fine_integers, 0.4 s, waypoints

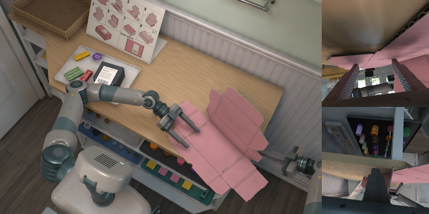R 645 -382 887, 7 85 -52, -100 8 -1, 0. L 537 -78 878, -4 -90 -42, 100 -5 0, 83. Base. Camera -110 -291 2224, 45 27 -85, 54 -84 2
64512,-38153,88681,-15318,16467,8450,0,53741,-7829,87846,15664,14931,-9942,8314,0,0,0

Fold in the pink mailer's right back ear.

57448,-36591,88643,-14165,17525,7590,0,53615,-7797,86523,15912,15173,-9792,8314,-19,13,4
